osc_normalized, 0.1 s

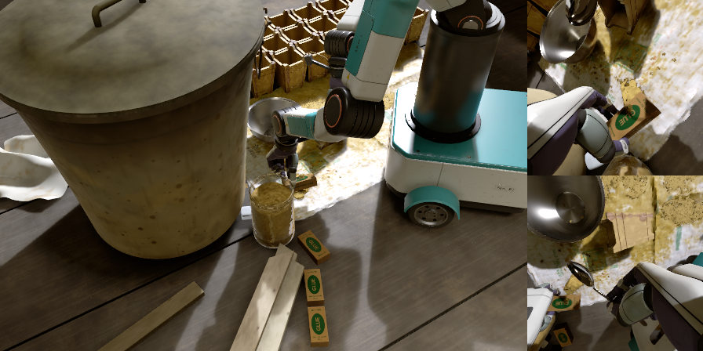R 291 18 176, 3 84 -54, -20 -52 -83, 0, tips 15 41 121, 23 54 121, 6 55 122, -8 29 64, -17 31 56. L 389 163 65, -17 51 -84, -42 74 53, 36, tips 15 -19 122, 24 -71 123, 6 -71 122, -8 -28 65, -16 -31 57. Camera 184 1193 1204, 18 -67 -72, -98 -21 -4

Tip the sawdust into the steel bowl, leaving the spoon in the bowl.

[-0.005, 0.051, -0.122, -0.076, -0.013, 0.002, 1.00, 0.000, 0.000, 0.000, 0.000, 0.000, 0.000, 0.000, 0.000, 0.000, 0.000, 0.000, 0.000, 0.000, 0.000, 0.000, 0.011, 0.022, -0.020, -0.026, -0.014, -0.106, 0.53, 0.000, 0.000, 0.000, 0.000, 0.000, 0.000, 0.000, 0.000, 0.000, 0.000, 0.000, 0.000, 0.000, 0.000, 0.000]
